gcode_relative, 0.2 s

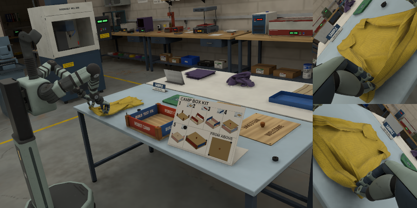R 482 -87 847, -2 10 -100, 98 21 0, 0, tips 13 32 105, 17 41 105, 5 40 106, -11 38 103. L 479 123 845, -3 -10 -99, -98 21 1, 0, tips 12 -32 105, 20 -40 105, 2 -41 106, -10 -38 102. Base. Camera -476 -1947 1613, 58 74 -34, 76 -65 -10

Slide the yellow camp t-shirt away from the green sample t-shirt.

T1 G91 G1 X-3.5 Y0.3 Z-6.5
T2 G91 G1 X-4.3 Y-0.2 Z-5.6 A0.0 B-0.3 C0.0 S0.0
